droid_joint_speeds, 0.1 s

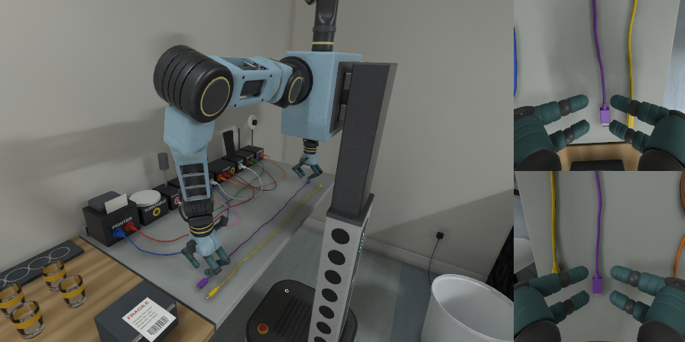R joints 33 86 -105 133 27 -45 73, 157 -292 27, 0 7 -100, 100 0 0, 24, tips 19 -20 109, 19 20 109, -19 20 109, -19 -21 109. L joints 13 99 -83 121 51 -26 40, 165 410 28, 0 -7 -100, -100 8 0, 24, tips 19 20 109, 19 -20 109, -19 -20 109, -19 20 109. Torso joints 800. Base. Camera -232 823 566, 47 -79 -40, -85 -52 2

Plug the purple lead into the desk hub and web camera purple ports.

[-0.01, -0.01, 0.00, -0.01, -0.01, 0.00, 0.01, 0.79, 0.000, 0.000, 0.000, 0.000, 0.000, 0.000, 0.000, 0.000, 0.000, 0.000, 0.000, 0.000, -0.01, -0.01, -0.01, -0.01, -0.01, 0.04, 0.01, 0.79, 0.000, 0.000, 0.000, 0.000, 0.000, 0.000, 0.000, 0.000, 0.000, 0.000, 0.000, 0.000, 0.000, 0.000, 0.000, 0.00]
